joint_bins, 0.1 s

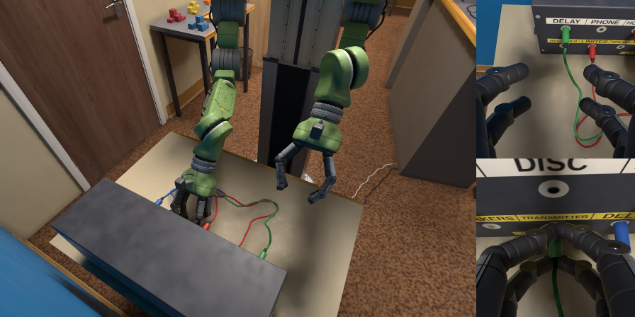R joints -24 12 17 65 144 68 -80, 658 -11 68, 64 0 -77, 0 -100 0, 0, tips 18 -3 146, 18 6 147, -18 8 146, -18 -9 146. L joints 5 -29 53 99 154 98 -124, 541 224 227, 66 0 -75, 0 -100 0, 50, tips 18 33 147, 18 -33 147, -18 -33 146, -18 33 147. Torso joints 801. Base. Camera 877 272 662, -59 -34 -73, -48 88 -2

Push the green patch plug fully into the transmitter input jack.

129 130 127 126 128 125 129 1 128 128 128 128 128 128 128 128 128 128 128 128 128 128 128 128 128 128 128 101 128 128 128 128 128 128 128 128 128 128 128 128 128 128 128 128
